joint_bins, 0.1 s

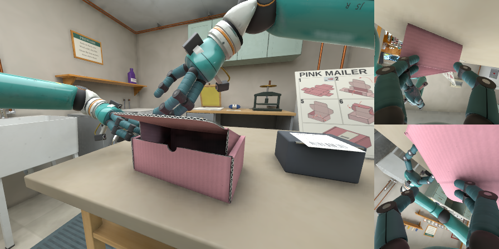R joints 90 58 -53 114 -90 53 51, 490 25 157, 20 73 -66, -86 -19 -47, 71, tips 0 -45 145, 12 42 146, -12 44 146. L joints 85 48 -60 54 -36 83 9, 566 82 69, -29 -87 -41, 96 -23 -19, 69, tips 0 43 145, 12 -42 146, -12 -45 147. Torso joints 429. Base. Head -4 10. Camera 194 -7 160, 98 -7 -18, -7 -100 0

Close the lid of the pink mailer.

128 125 121 137 106 130 145 148 128 128 128 128 129 129 128 128 128 128 128 128 128 128 128 128 110 128 128 128 128 128 128 128 129 127 128 128 128 128 128 128
